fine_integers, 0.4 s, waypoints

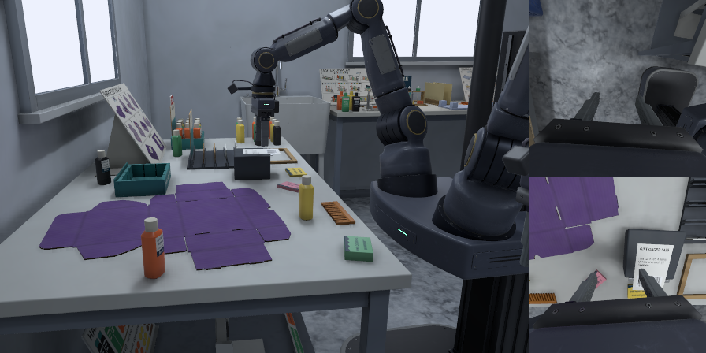R 453 -286 128, 3 0 -100, 1 -100 0, 76. L 227 512 100, 3 0 -100, 1 -100 0, 66. Base. Camera 663 909 353, -17 -95 -27, -98 18 0
45298,-28558,12821,31386,213,501,7559,22712,51205,10025,-31402,-165,-398,6551,0,0,0

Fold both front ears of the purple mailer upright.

48345,-26878,11587,31405,578,1446,1399,30087,41996,9844,-31350,-437,-1175,391,5,5,1
